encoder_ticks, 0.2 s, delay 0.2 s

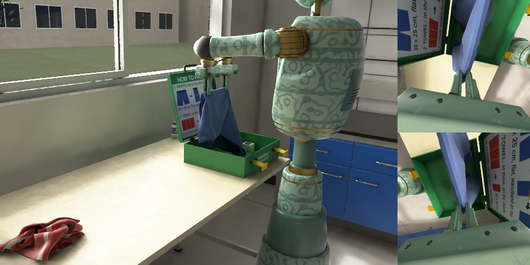R joints 83 24 -86 86 118 -110 8, 478 -97 379, -1 0 -100, 100 -1 -1, 10. L joints 85 18 -89 82 118 -107 8, 482 68 378, 0 0 -100, -100 1 0, 10. Torso joints 570. Base. Camera -520 1613 684, 54 -80 -27, -82 -57 3
2989,2315,1065,3025,3395,802,2140,10,3012,2256,1030,2983,3393,832,2134,10,570,0,0,2048

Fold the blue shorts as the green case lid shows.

2977,2353,1076,3011,3386,803,2087,5,3006,2182,1034,2891,3385,835,2114,5,570,0,0,2048
